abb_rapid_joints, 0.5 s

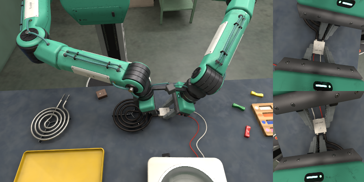R joints 83 -10 -90 59 89 -72 -23, 614 237 15, 0 28 -96, 100 2 1, 7. L joints 98 55 -114 90 124 -58 -68, 624 285 18, 1 -51 -86, -100 -1 0, 34. Torso joints 571. Camera 954 189 614, -59 -2 -81, 3 100 -5
T_ROB_R: MoveAbsJ [83.3,-10.0,-89.9,58.8,89.4,-72.3,-23.3], vmax, fine, tool0;
T_ROB_R: g_MoveTo 7.2;
T_ROB_L: MoveAbsJ [98.1,55.2,-113.5,90.5,123.7,-58.2,-68.1], vmax, fine, tool0;
T_ROB_L: g_MoveTo 34.4;
Set_torso [571.4];

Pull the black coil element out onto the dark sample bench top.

T_ROB_R: MoveAbsJ [83.9,-5.9,-90.9,63.6,90.3,-71.8,-22.4], vmax, fine, tool0;
T_ROB_R: g_MoveTo 0.3;
T_ROB_L: MoveAbsJ [98.0,55.2,-113.5,90.4,123.7,-58.2,-68.0], vmax, fine, tool0;
T_ROB_L: g_MoveTo 1.4;
